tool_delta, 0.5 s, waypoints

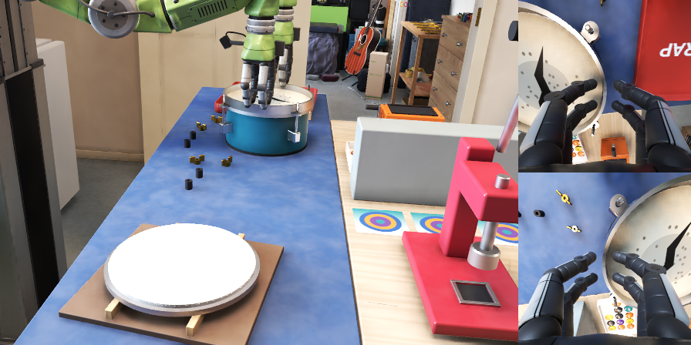R 11 322 1149, 0 100 0, 24 0 97, 22, tips 19 -19 147, 18 19 147, -18 19 146, -18 -19 147. L 63 323 1358, 0 100 0, 24 0 97, 22, tips 19 19 147, 18 -19 147, -18 -19 147, -18 19 147. Base. Camera 459, 2 40 92, 100 -4 0

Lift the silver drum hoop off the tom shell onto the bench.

R500500510500500500485t500509500i500492500m500492500r500508500 L499500509500500500483t500491500i500510500m500509500r500492500 B500500500
